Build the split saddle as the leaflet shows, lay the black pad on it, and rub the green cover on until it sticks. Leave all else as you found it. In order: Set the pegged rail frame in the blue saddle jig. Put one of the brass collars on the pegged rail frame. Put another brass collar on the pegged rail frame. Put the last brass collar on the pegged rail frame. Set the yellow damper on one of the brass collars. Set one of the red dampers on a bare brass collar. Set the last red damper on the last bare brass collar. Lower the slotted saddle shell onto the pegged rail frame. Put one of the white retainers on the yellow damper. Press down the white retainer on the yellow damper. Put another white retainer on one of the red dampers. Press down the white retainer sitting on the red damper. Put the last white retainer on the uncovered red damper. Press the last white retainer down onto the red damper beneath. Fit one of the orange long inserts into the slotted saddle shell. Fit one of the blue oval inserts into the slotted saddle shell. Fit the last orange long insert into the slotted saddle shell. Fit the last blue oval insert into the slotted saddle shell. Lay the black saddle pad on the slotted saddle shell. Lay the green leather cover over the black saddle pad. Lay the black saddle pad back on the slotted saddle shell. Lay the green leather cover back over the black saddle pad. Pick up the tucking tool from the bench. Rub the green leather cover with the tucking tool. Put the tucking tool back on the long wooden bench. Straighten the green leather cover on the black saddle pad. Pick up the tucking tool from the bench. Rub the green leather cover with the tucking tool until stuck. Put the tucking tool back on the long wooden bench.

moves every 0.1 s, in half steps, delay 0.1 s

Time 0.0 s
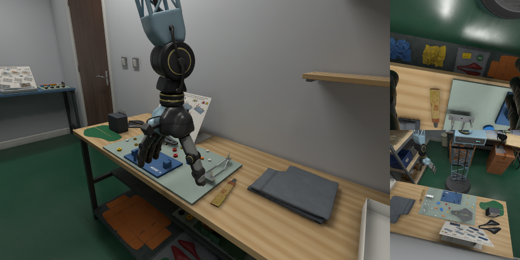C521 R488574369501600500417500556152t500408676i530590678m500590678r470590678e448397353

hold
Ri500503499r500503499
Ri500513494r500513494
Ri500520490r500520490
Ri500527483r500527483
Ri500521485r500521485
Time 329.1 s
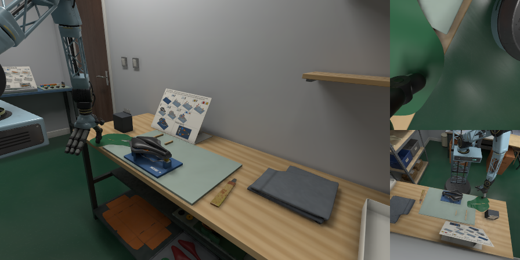C521 R362623502500600500471500404152t500447672i530622660m500622659r470622659e369443470

Rt500500502
R500508496
R503508492494496501500
R503508488494492501500t500501501
R501508487
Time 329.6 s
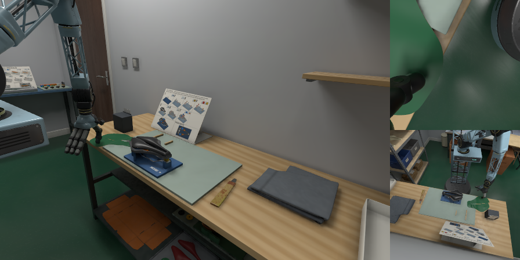C521 R362623502500600501473501404152t500446673i530622660m500622659r470622659e369443469

R501510487
R499508490
R500504493
R500490496t500505500
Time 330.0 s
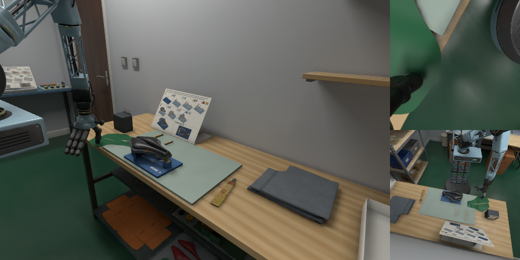C521 R362623500500600501475501403152t500444673i530622660m500622659r470622659e369442469

R500470496t500507498e506478483
R498448496t500505498e504460467
R495440492e506454461
R497460493t500501500e505470473
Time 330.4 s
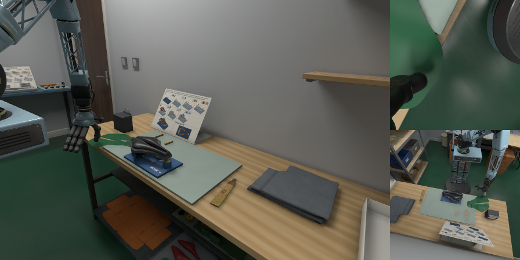C521 R362615499499600499475499403149t500451672i530622660m500622659r470622659e370435463

Rt500499501e503490492
Rt500498501
Rt500497501
Rt500508501i500501500m500494505r500494505
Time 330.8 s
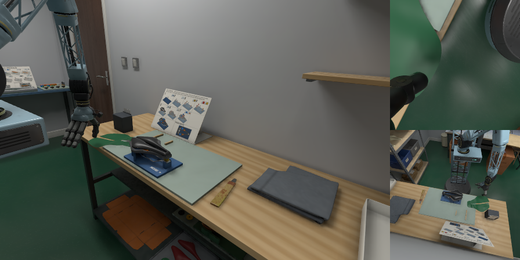C521 R361612499499600498475498403149t500450673i530622660m500622659r470622659e370434462

Rt500518500i500492507m500485511r500485511
Ri500488510m500485511r500485511
Ri500485511m500485510r500485510
Ri500485510m500484509r500484509
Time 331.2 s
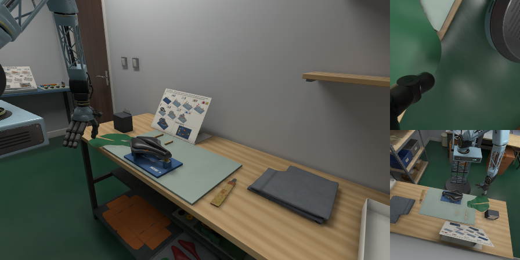C521 R362612499499600498475498403122t500464673i530614666m500609669r470609669e370434462

Ri500484509m500484508r500484508
Rt500500501i500485508m500484508r500484508
Rt500498501i500492504m500483507r500483507
Rm500483506r500483506
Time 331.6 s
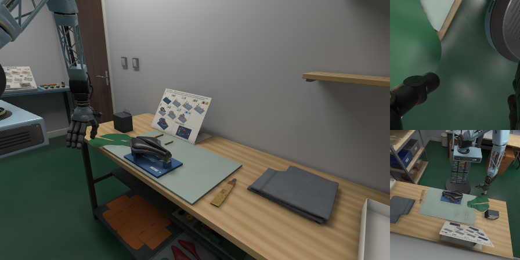C521 R362612499499600498475498403100t500467674i530590680m500590679r470590680e370434462

Rt500499500i500501500m500486504r500487504
Rt500501499m500489502r500490502
Rt500501500i500501500m500491502r500492502
Rt500499500i500496501m500492501r500493501
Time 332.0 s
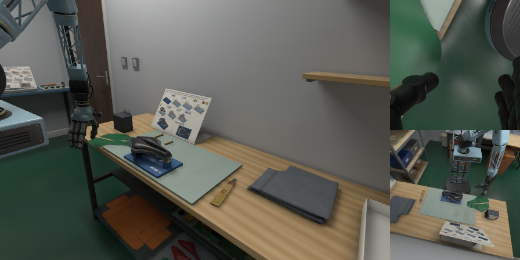C521 R362612499499600498475498403083t500466674i530589681m500572684r470573685e370434462

R500500500500502500500t500498501i500496502m500493501r500494501
R508498503500514500500t500498501i500502499m500495500r500496500
R514496504500528500500t500498501m500495500r500496500
R520494506500534500500t500498501m500495500r500496500
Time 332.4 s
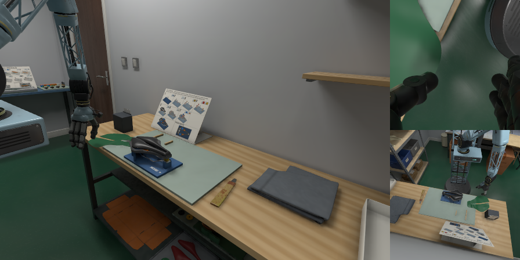C521 R362612499499600498468498405077t500464675i530584683m500564685r470566686e370433462

R523494508500534500500t500498501m500495500r500496500
R527494510500534500500m500495499r500496499
R530494509500534500500m500496499r500496499
R534492510499534497500m500496499r500496499
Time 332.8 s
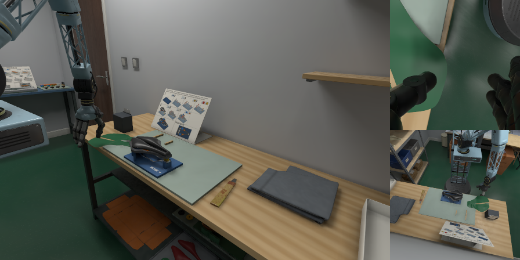C521 R368610501498600499445498417072t500462676i530586682m500557685r470560685e373433461

R536492511499534497500m500495499r500494499
R535492513500534500500m500495499r500494499
R539490513500534500500m500495499r500494499
R542490512500534500500m500495499r500494499
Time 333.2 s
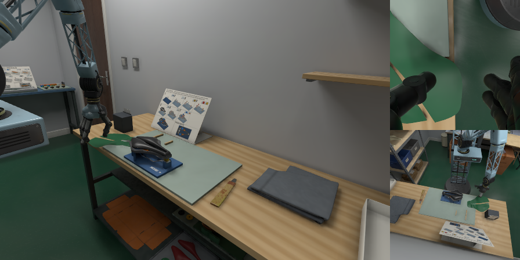C521 R375609503499600499425498434067t500461676i530586682m500552684r470553684e375432460

R542492512500534500500m500495499r500494499
R544494513500534500500m500495499r500494499
R543494515500534500500m500495498r500495498
R544496513501534498500m500496498r500495498
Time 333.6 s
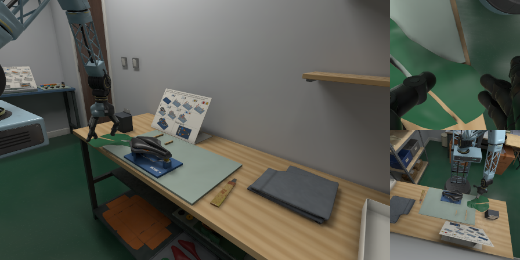C521 R385607506498600499411498455061t500461676i530586682m500546682r470546683e379432459

R546498513501534498500m500496498r500496498e502506504
R545500515500534500500m500495498r500495498
R544502513500534500500m500495498r500495498
R545502512500534500500m500496498r500496498
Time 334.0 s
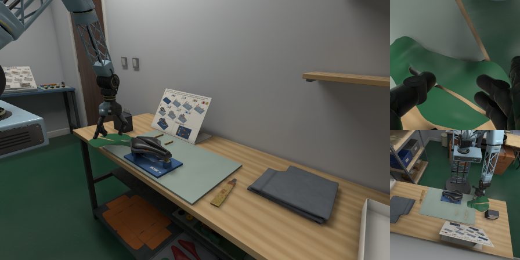C521 R394607509498600500402498480055t500461676i530586682m500540680r470540680e381434460

R545502512501534498500
R542504512499534497500
R540506511498534499500
R537506509500534500500
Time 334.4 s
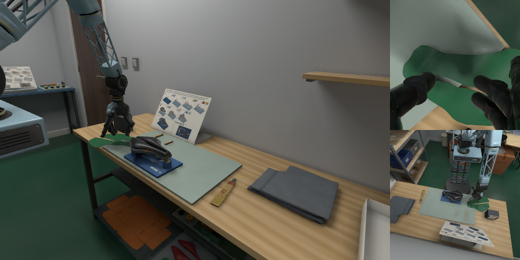C521 R404607512499600500400499506052t500461676i530586682m500536678r470537678e383437462

R537508509500534500500
R534510510501534498500
R528514508501532498500
R520518506500526500500
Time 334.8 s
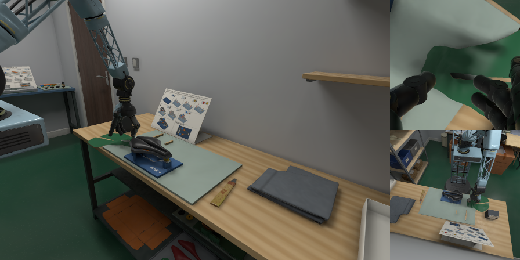C521 R411609514499600500405499531052t500461676i530586682m500536678r470537678e385440464

R516520505500520500500
R510520504e499518513
R506518502
hold
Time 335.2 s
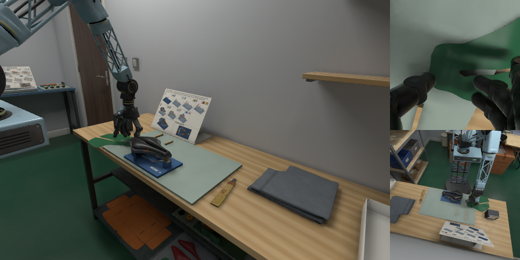C521 R414614515499600500409499542052t500461676i530586682m500536678r470537678e385444467

hold
hold
hold
Ri500507497
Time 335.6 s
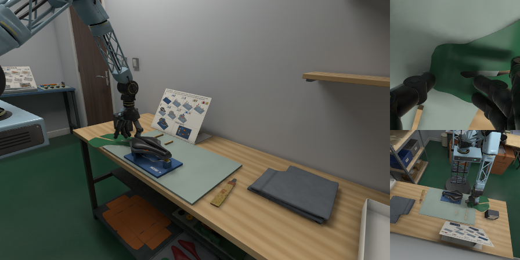C521 R414614515499600500409499542052t500461676i530586682m500536678r470537678e385444467

hold
R500500500i500502499
Ri500498501
Ri500496502
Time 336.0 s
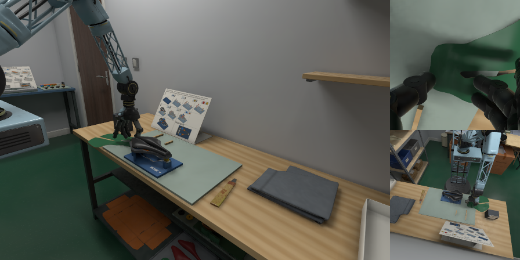C521 R414614515499600500409499542052t500461676i530590680m500536678r470537678e385444467

Ri500496502
Ri500498501
hold
Ri500502499
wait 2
R501504503500510500500t500503500i500501496m500497500r500497500
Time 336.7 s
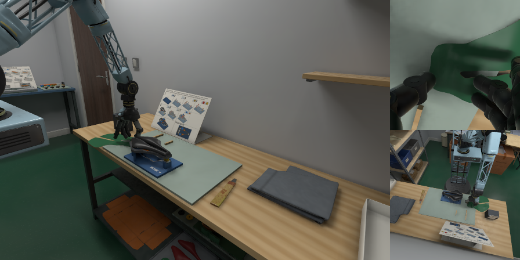C521 R414614515499600500409499542052t500461676i530586682m500536678r470537678e385444467

R501508506500516500500i500498496
R501510503500512500500i500494496
R500510500i500495497
R501508498i500493499
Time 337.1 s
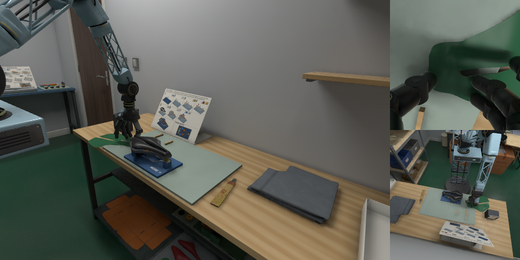C521 R415616516499600500413499549047t500463676i530580679m500534678r470534678e385446469

R500506500i500492500
Ri500490500
Ri500489500
Ri500489500
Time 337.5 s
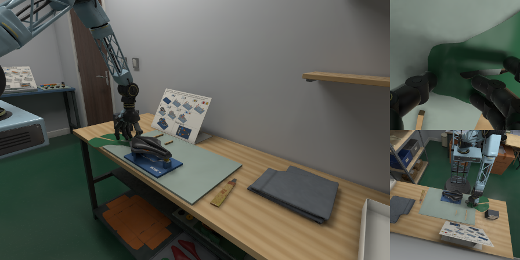C521 R415617516499600500413499549047t500464676i530570678m500534678r470534678e385446469

Ri500489500
Ri500489500
Ri500489500
Ri500489500
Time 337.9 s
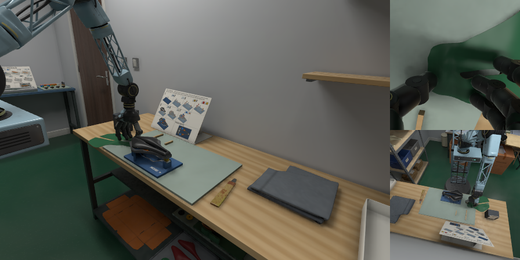C521 R414617516499600500413499549047t500464676i530556678m500534678r470534678e385446469

Ri500489500
Ri500488500
R501502498i500488500
R501508498t500501500i500494500
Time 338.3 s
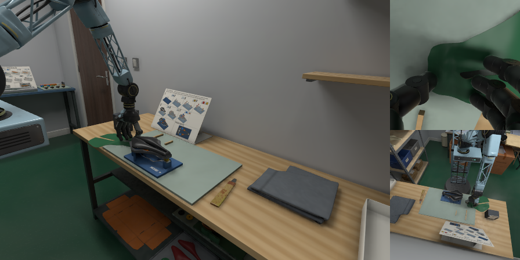C521 R415617516499600500413499549047t500464676i530543678m500534678r470534678e385446469

R500512500t500505499i500501500m500498500r500497500
R500514500t500501500i500495500m500500501r500499500
R500512500m500501500
Rt500498500m500501500r500501500
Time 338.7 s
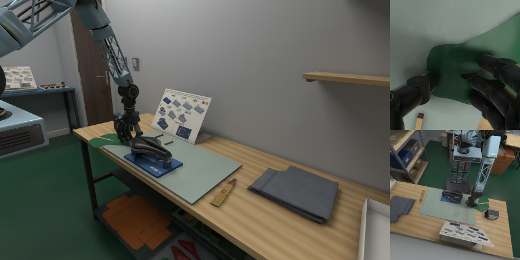C521 R415619516499600500413499549044t500466676i530537678m500533678r470533678e386448470

hold
Rr500501500
Rt500498501
R501508498t500501501i500497500m500498500r500498500
R502508497t500505501i500493500m500494500r500494500
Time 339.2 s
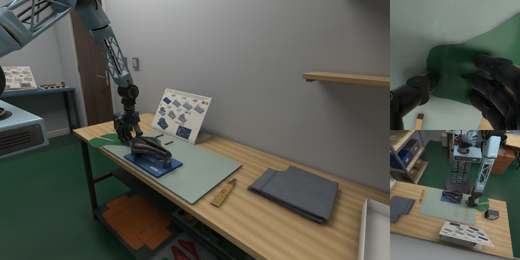C521 R415619516499600500413499549044t500466675i530534678m500533678r470533678e386448470

R505510496t500508500i500490500m500491500r500491500
R508510495t500511500i500487499m500489500r500490500
R509512494t500508498i500493498m500497499r500497499
R511512493t500518494i500485496m500493497r500492497
